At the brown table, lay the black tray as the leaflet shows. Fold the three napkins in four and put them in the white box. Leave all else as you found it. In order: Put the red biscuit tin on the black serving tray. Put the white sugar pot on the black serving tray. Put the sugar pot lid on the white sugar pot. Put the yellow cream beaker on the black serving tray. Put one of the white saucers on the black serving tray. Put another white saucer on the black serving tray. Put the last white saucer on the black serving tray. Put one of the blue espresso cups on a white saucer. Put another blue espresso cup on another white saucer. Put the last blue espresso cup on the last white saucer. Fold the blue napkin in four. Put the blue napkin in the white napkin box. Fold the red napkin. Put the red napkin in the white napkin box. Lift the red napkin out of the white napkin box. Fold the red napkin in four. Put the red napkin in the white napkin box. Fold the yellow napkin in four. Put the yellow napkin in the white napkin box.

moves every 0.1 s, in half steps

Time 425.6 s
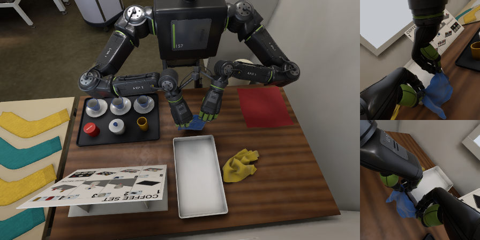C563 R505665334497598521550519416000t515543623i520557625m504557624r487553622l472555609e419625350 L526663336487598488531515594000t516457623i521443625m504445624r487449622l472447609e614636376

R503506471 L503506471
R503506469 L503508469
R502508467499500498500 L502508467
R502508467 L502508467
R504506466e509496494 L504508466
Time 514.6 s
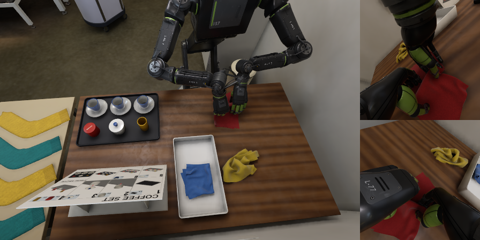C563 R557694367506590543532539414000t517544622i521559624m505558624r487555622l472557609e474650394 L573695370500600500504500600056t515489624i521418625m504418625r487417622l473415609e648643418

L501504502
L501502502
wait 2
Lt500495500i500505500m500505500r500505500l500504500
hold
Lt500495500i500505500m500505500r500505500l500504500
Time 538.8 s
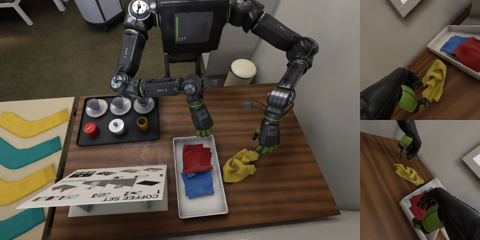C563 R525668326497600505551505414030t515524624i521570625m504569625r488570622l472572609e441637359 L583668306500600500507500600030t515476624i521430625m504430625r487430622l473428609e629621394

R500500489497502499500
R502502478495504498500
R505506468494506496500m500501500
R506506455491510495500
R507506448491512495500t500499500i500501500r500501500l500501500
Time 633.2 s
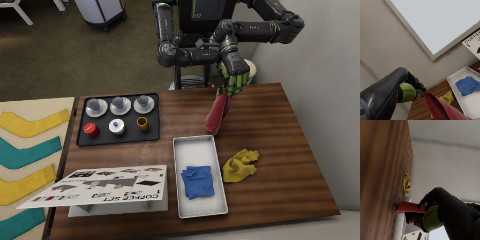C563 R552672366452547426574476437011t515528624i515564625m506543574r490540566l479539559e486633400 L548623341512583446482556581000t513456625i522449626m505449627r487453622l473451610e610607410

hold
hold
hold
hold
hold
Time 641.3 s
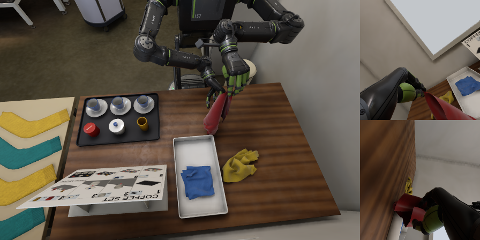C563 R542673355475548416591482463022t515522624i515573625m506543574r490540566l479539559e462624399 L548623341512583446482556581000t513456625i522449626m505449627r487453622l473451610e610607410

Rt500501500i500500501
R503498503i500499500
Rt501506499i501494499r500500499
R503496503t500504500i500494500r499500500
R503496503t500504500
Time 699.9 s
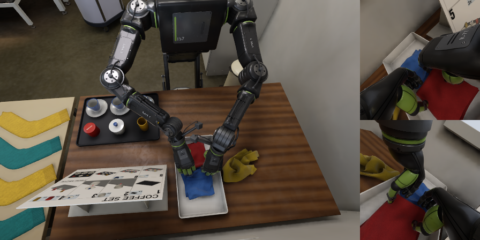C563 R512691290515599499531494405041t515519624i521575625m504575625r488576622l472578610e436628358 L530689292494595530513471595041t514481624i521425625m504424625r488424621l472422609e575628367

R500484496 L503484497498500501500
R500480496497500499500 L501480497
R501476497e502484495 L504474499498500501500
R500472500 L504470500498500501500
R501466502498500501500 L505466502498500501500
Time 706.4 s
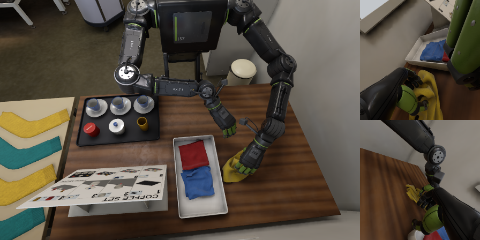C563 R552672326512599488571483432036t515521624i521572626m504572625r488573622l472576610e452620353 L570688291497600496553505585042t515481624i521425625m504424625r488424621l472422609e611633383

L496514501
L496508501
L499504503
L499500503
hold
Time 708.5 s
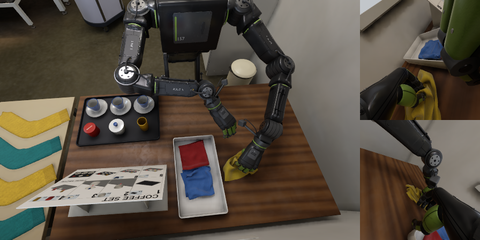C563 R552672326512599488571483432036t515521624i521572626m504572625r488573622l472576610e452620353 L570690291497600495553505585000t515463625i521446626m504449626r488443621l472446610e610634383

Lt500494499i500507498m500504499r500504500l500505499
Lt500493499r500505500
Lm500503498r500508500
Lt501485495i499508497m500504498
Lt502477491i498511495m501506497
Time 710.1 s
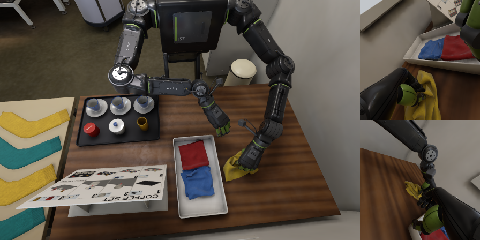C563 R545673328514598489567483428036t515521624i521572626m504572625r488573622l472576610e446622354 L570690291497600495553505585000t514462625i520450625m504453626r488453621l472451609e610634383

R463500510502508495500 L500484504
R462500508506508493500e462506508 L500476506498498501500
R462500507507508491500e459502510 L501470508
R463496504508508488500 L503462507498498501500
R462496502510510487500 L501458508496496501500
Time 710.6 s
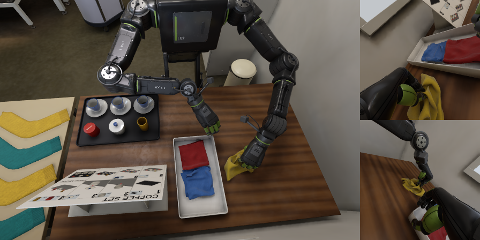C563 R535673330522597494559482421036t515521624i521572626m504572625r488573622l472576610e435623357 L571683292496600494552507585000t514462625i520450625m504453626r488453621l472451609e613632384

R463494499511510485500 L502454510
R463494499512508482500 L502452510499496503500
R463494498512510482500 L501450513497496503500
R464494497512510482500 L500448515494496502500
R465494499510508483500 L500446517494494502500
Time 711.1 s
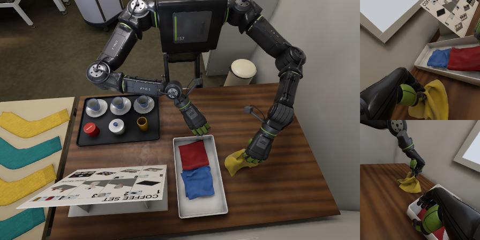C563 R526671329537593502549483414036t515521624i521572626m504572625r488573622l472576610e422627362 L571669295495599490548512587000t514462625i520450625m504453625r488453621l472451609e619628388

R465494499510508481500 L497444520495492504500
R465494499510510481500 L496442523494492502500
R463494499510510481500 L494440524493490503500e522478517
R465494499507510480500 L493438526491490506500e522476517
R465496499507510480500 L492438529491490504500
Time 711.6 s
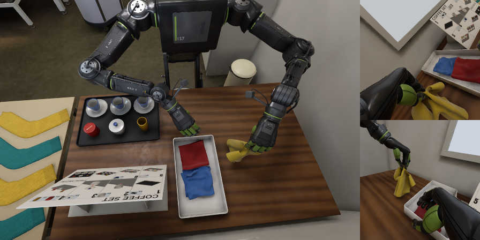C563 R517670329554584506537482409036t515521624i521572626m504572625r488573622l472576610e410630371 L570653301492598482539520590000t514462625i520450625m504453625r488453621l472451609e625622393

R465494499507510480500 L492440529493490503500
R465494499507508480500 L493440526493490503500
R467496498508508482500 L493440526491490504500
R470498499506508483500e475500525 L492440529491490504500
R477496501503506486500 L488442529493490503500
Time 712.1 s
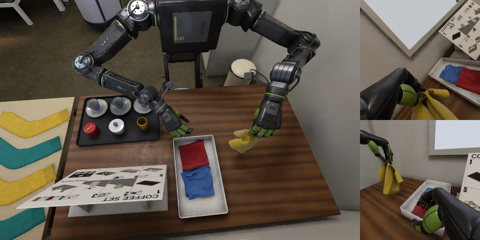C563 R509669328568573506527483405036t515521624i521572626m504572625r488573622l472576610e401631379 L568637308491596473530528591000t514462625i520450625m504453625r488453621l472451609e629618397

R483496500503504490500 L484446530493490503500
R487496501502504493500 L479448530492490501500
R492498501500504496500 L478450530492492501500
L471456531493492503500
L471458529493492503500
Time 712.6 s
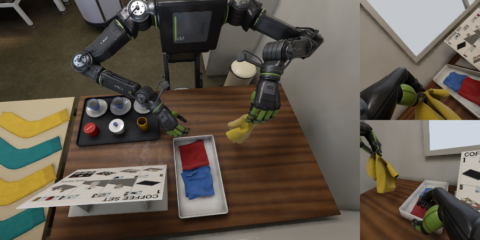C563 R507668328571570505523483404036t515521624i521572626m504572625r488573622l472576610e399632382 L561624316492593465521536591000t514462625i520450625m504453625r488453621l472451609e630614397

L472460528494492500500
L474464527494492500500e490478487
L476472522496494501500
L483478517498496501500
L490484513498498501500
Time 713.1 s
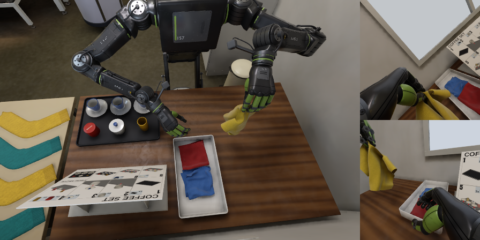C563 R507668328571570505523483404036t515521624i521572626m504572625r488573622l472576610e399632382 L555616321493592461515540591000t514463625i520450625m504453625r488453621l472451609e627610394

L493488509
hold
hold
hold
hold
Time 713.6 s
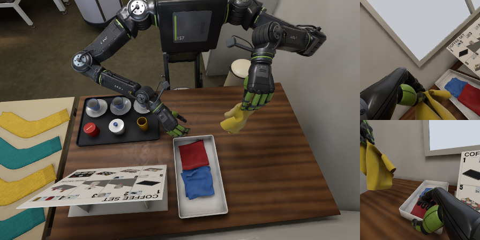C563 R507668328571570505523483404036t515521624i521572626m504572625r488573622l472576610e399632382 L555616322493592460515540590000t514463625i520450625m504453625r488453621l472451609e627609393

hold
R501498504 L501498502
hold
L501500502497498499500
hold
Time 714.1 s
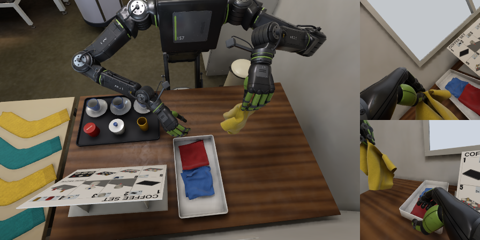C563 R507668328571570505523483404036t515521624i521572626m504572625r488573622l472576610e399632382 L555616321494591460514541590000t514463625i520450625m504453625r488453621l472451609e627609393

L501498502500500500500
hold
hold
hold
hold
hold
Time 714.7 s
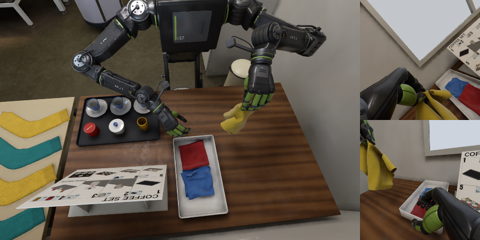C563 R507668328571570505523483404036t515521624i521572626m504572625r488573622l472576610e399632382 L555616321494591460515541590000t514463625i520450625m504453625r488453621l472451609e627609393

B496503500
B486509500
B474517499
B464524499
B456528499
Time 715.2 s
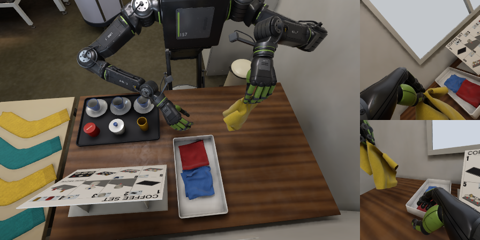C563 R512668338571570505523483404036t515521624i521572626m504572625r488573622l472576610e404632394 L560616332494591460515540590000t514463625i520450625m504453625r488453621l472451609e633609404

R506496504500500500500 B452531499
B452532499
R498502494 B454530499
R499502496 B460526499
B469520499
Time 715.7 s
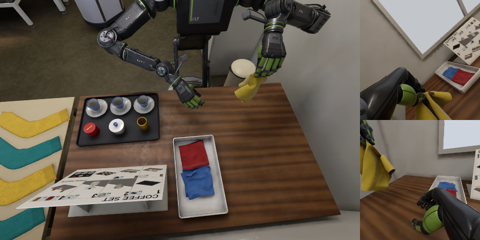C563 R526668366571570504523483404036t515521624i521572626m504572625r488573622l472576610e418632420 L574616359493591460515541590000t514463625i520450625m504453625r488453621l472451609e646610430

B481513499
B492505500
hold
hold
hold
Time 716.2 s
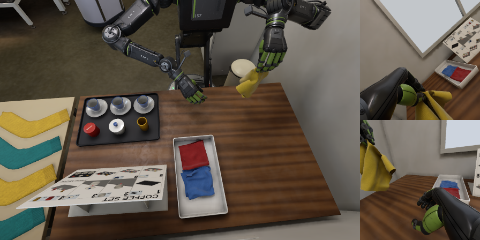C563 R528669370572570505523483404036t515521624i521572626m504572625r488573622l472576610e421632426 L576616364493591460515540590000t514463625i520450625m504453625r488453621l472451609e649609435

hold
hold
hold
hold
hold
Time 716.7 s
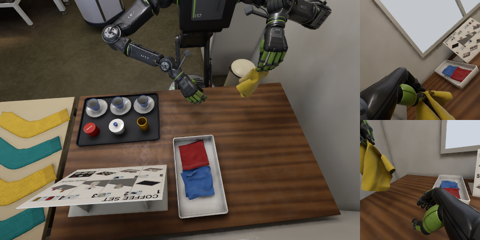C563 R529668371571570504523483404036t515521624i521572626m504572625r488573622l472576610e421632426 L577616364493591460515541590000t514463625i520450625m504453625r488453621l472451609e649609436

hold
hold
hold
hold
hold
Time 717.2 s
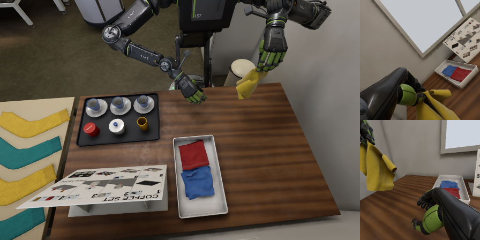C563 R529668371572570505523483404036t515521624i521572626m504572625r488573622l472576610e421632426 L577616364493591460515541590000t514463625i520450625m504453625r488453621l472451609e649609436

hold
hold
hold
hold
hold
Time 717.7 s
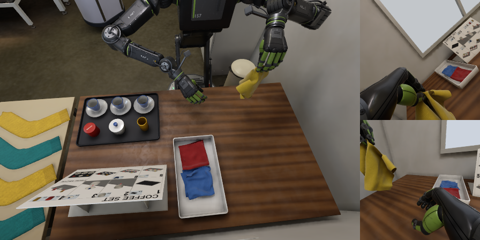C563 R528668371572570505523483404036t515521624i521572626m504572625r488573622l472576610e421632426 L577616364493591460515541590000t514463625i520450625m504453625r488453621l472451609e649609436

hold
hold
hold
hold
hold
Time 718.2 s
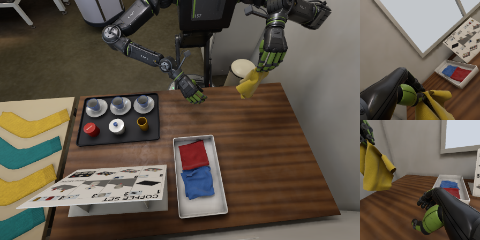C563 R528668371572570505523483404036t515521624i521572626m504572625r488573622l472576610e421632426 L577616364493591460515541590000t514463625i520450625m504453625r488453621l472451609e649609436

hold
hold
hold
hold
hold
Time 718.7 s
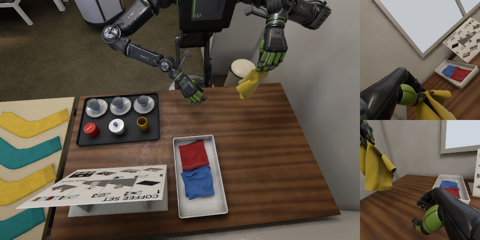C563 R528668371572570505523483404036t515521624i521572626m504572625r488573622l472576610e421632426 L577616364493591460515541590000t514463625i520450625m504453625r488453621l472451609e649609436

hold
hold
hold
hold
hold
L501498502500502500500
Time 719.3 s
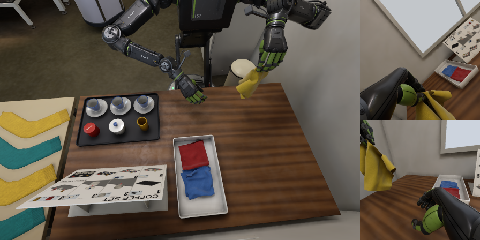C563 R529668371572570505523483404036t515521624i521572626m504572625r488573622l472576610e421632426 L577616364493591460515541590000t514463625i520450625m504453625r488453621l472451609e649609436

R499500503 L499498503500506500500
R499500503499500498500 L499500503502510499500
R497502503499500496500 L498500501502514499500
R497502503499500496500 L498500501503518501500
R497502503498498494500 L496502501504522500500
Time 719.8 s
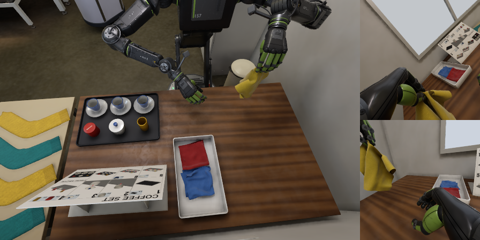C563 R528669371573568504523482404036t515521624i521572626m504572625r488573622l472576610e420633427 L576616364489592463525539589000t514463625i520450625m504453625r488453621l472451609e650610438

R496504506498498494500 L496504500506526498500
R496508506498498494500 L494504500506530498500
R496506506497498493500 L494502500504530499500
R495506504497500493500 L496502500504530499500
R495506504498500494500 L496504500506530498500
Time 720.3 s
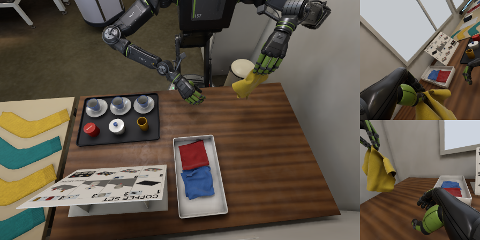C563 R527671372577564504523478405036t515521624i521572626m504572625r488573622l472576610e419636430 L574618364482594471549534580000t514462625i520450625m504453625r488453621l472451609e651611439

R495506504498498494500 L494502500504532499500
R495506504498498494500 L493502498503532497500
R496506506499498492500 L493504498503530497500
R494506507499498492500 L494504500505530496500
R493506505498498494500 L494502500505530496500
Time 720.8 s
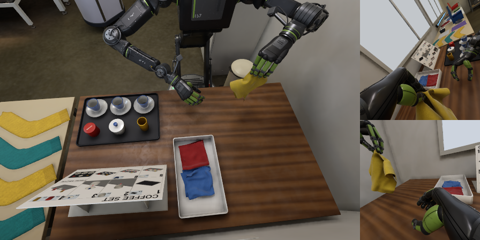C563 R526673373581559504523475406036t515521624i521572626m504572625r488573622l472576610e418638433 L572619363478596481572529564000t514462625i520450625m504453626r488453621l472451609e649613436

R495504504498500494500 L494502500502530495500
R497504503498500494500 L494504500502532495500
R500504504499498496500 L494504500503532497500e481496479
R499500503499498496500 L494504500503530497500
R499500503 L496502500502526495500
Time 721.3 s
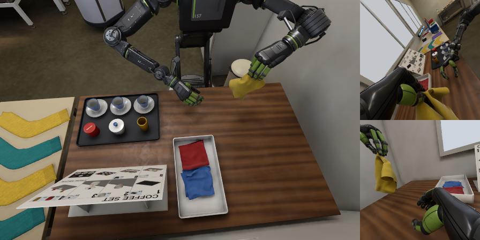C563 R525674373583555504523473407036t515521624i521572626m504572625r488573622l472576610e418640434 L571621363478597490588524540000t514462625i520450625m504453626r488453621l472451609e643613430

R499500503 L494502500500524496500
L494500500500520496500
L496500501501516497500
L499500503499510498500
L499498503499506498500
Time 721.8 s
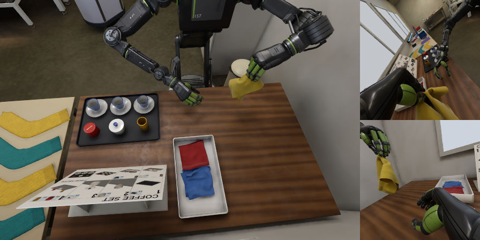C563 R525675373583555504523473407036t515521624i521572626m504572625r488573622l472576610e418640435 L569622363480598495595521525000t514462625i520450625m504453626r488453621l472451609e639612425

L501498502
hold
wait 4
Rt500498500i500502500m500499500
Rt500491502i499511502m500490494r500493497l501497499
Rt500479501i497521501m501478477r501477485l504482495
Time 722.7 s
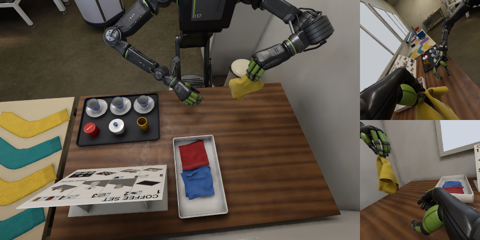C563 R525675373583555504523473407042t515515626i520580627m504565621r488568619l473573609e418640435 L569622363480598495595521524000t514462625i520450625m504453626r488453621l472451609e638612425

Rt500476500i495527498m502474460r502468464l507466478
Rt500477497m501485462r502478456l506469460
Rt500486497i498511497m501495475r501491467l502485461
Ri499505498r501499484l500498475
Rm500499496r500500496l500500493
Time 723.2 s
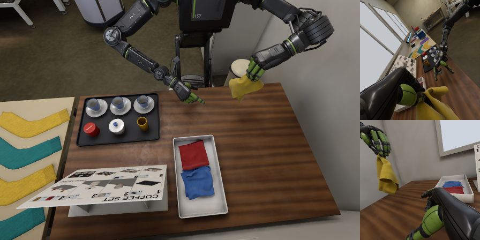C563 R525675373583555504523473407071t515489623i516605624m506544576r490539570l478539562e418640435 L569622363480598495595521524000t514462625i520450625m504453626r488453621l472451609e638612425

Ri499501500r500501495l501500496
Rt500499500m500500499
Rt500501501i500498501r500500498l500500498
Rt500501500i500499500r500500499l500500499 L499496503500502500500
Rt500502501i500498501
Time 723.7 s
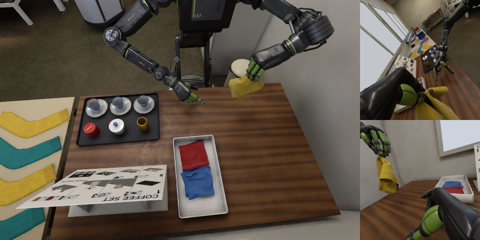C563 R525675373583555504523473407069t515489623i515603625m506544574r490540567l479539560e418640435 L569622363480598495595521523000t514462625i520450625m504453626r488453621l472451609e638612425

L499496503500502500500
Rt500503501i500499500 L500494504500502500500
L500492504500504500500
Rt500506501i500495501 L500490504500506500500
Rt500506502i500493502m500500499 L498488505500506500500
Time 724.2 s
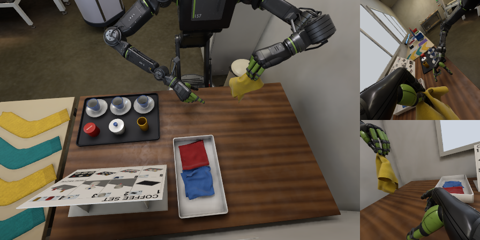C563 R525675373583555504523473407062t515494625i515599625m506544574r490540566l479539559e418640435 L569620363480598496596521520000t514462625i520450625m504453626r488453621l472451609e637611424

Rt500503500i500495500m501500500 L498488505500508500500
Rt500503500i500496500m500499500 L498488505500510500500
Rt500506499m500500501 L498488505500508500500
Rt500503500i500497500 L496486506500508500500
Rt500506500i500492500 L496484506500510500500
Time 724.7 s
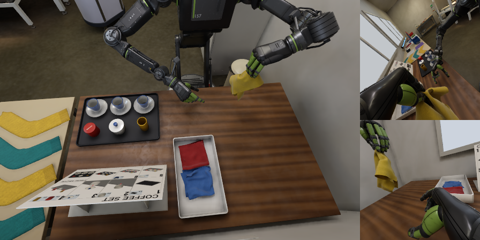C563 R525675373583555504523473407052t515501625i515592626m506544575r490540566l479539559e418640435 L568617364480598498597520511000t514462625i520450625m504453626r488453621l472451609e635610422

Rt500501500i500499500m500500499 L498486505500510500500
Rt500508500i500495500m500500497r500500498l500501499 L498486507500508500500
Ri500493500m500500499r500500499l500501500 L498486507500508500500
Rt500501500i500498500 L496486506500510500500
Rt500507500i500492500m500500499r500500499l500500499 L496488506500510500500
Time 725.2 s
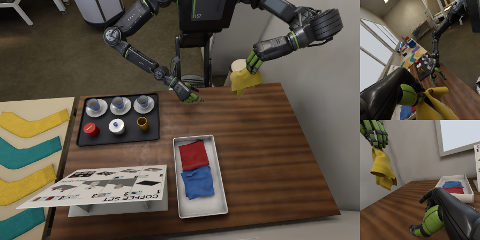C563 R525675374583555504523473407042t515507625i515585626m506544573r490540565l479540559e418640435 L567614365479598500598521503000t514462625i520450625m504453626r488453621l472451609e632608420

Rm500500501r500500501l500499501 L498488505500508500500
Rt500509499i500491499 L500488504500506500500
Rt500509499i500495499 L500490504500506500500
Rt500500499i500496500 L498492505
Rt500505499i500491499m500500498r500500498l501501498 L498494505500504500500
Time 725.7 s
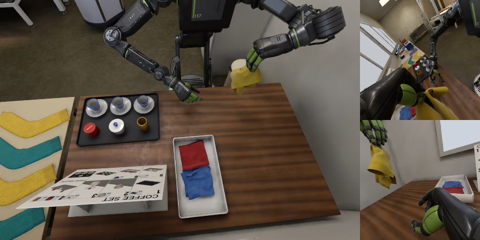C563 R525675373583555504523473407026t515517624i515574625m506544574r490540566l478539560e418640435 L567612366480598501598520498000t514462625i520450625m504453626r488453621l472451609e630606419

Rt500503500i500497500m500500501r500501500l501500500 L500494504
Rm500500501r500500501
Rt500502500i500498500m500500501r500500501
Rt500509499i501489498m500500497r500500498l500500498
Rt500502500i500498500m500500499r500500499l500500499
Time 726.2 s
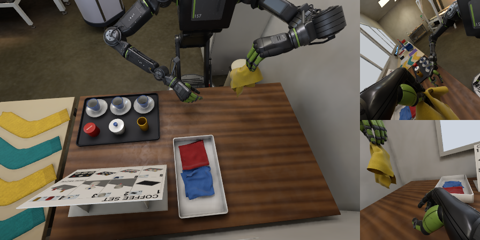C563 R525675373583555504523473407014t515525623i516565624m506543573r490540565l479539559e418640435 L566611366480598501598520497000t514462625i520450625m504453626r488453621l472451609e630606418

Rt499498501i499505501m500500501r500500501
Rr500500501l500500501
hold
Rt500499500
R503496501
R507492497501498497500
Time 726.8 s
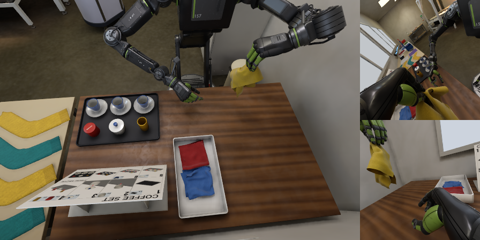C563 R525674373583555504523473407021t515522624i515572626m506543574r490540566l479539559e418640434 L566611366480598501598520497000t514462625i520450625m504453626r488453621l472451609e630606418

R512488493505496496500
R516484487507494495500
R522480485508494493500
R527478481508492493500
R530474477510492492500
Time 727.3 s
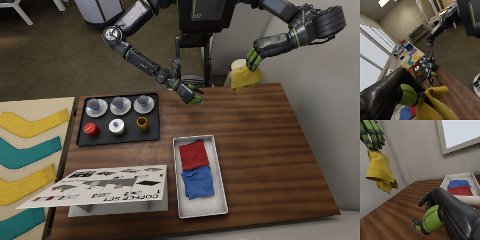C563 R530670370586550513527477406021t515522624i515572626m506543574r490540566l479539559e422632425 L566611366480598501598520497000t514462625i520450625m504453626r488453621l472451609e630606418

R531470475512492491500
R534470476513490490500
R534470476513490490500
R534470476512492491500
R531470475512492491500
